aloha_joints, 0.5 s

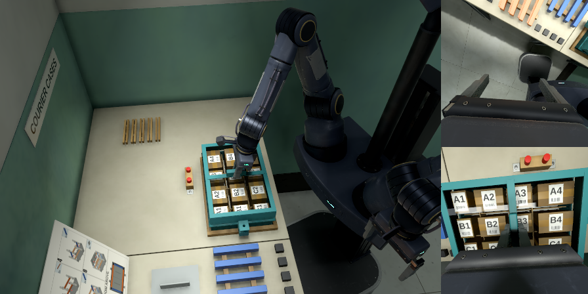R joints -26 28 -19 122 -37 28 59, 414 -179 120, 19 -7 -98, -34 -94 0, 16. L joints -17 -14 -21 113 -26 80 1, 289 333 311, 0 0 -100, 0 -100 0, 110. Torso joints 577. Base. Camera 819 522 1135, -30 -60 -74, -90 45 0
[-0.302, -0.251, -0.372, 1.971, -0.448, 1.401, 0.016, 1.00, -0.452, 0.489, -0.337, 2.133, -0.640, 0.491, 1.034, 0.14, 0.577, 0.000, 0.000, 0.000]

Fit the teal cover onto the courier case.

[-0.302, -0.250, -0.372, 1.971, -0.447, 1.401, 0.016, 1.00, -0.452, 0.502, -0.343, 2.136, -0.647, 0.474, 1.042, 0.00, 0.577, 0.000, 0.000, 0.000]
